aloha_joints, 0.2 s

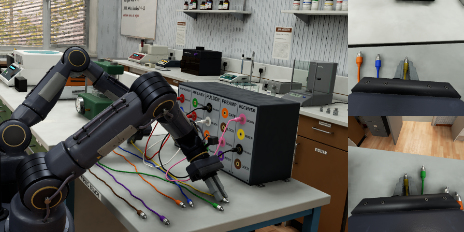R joints 3 45 22 89 -82 83 -54, 558 -276 16, 20 -68 -70, -96 -28 0, 12. L joints -2 43 5 86 -73 76 -57, 555 336 16, 10 70 -71, 99 -15 0, 12. Torso joints 439. Base. Camera -159 -1134 496, 52 83 -22, 85 -52 7
[-0.035, 0.745, 0.084, 1.504, -1.277, 1.322, -0.990, 0.11, 0.045, 0.793, 0.378, 1.557, -1.438, 1.454, -0.939, 0.11, 0.439, 0.000, 0.000, 0.000]

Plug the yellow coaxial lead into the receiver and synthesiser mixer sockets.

[-0.042, 0.734, 0.087, 1.506, -1.274, 1.328, -1.001, 0.00, 0.047, 0.779, 0.385, 1.564, -1.430, 1.447, -0.948, 0.00, 0.438, 0.000, 0.000, 0.000]
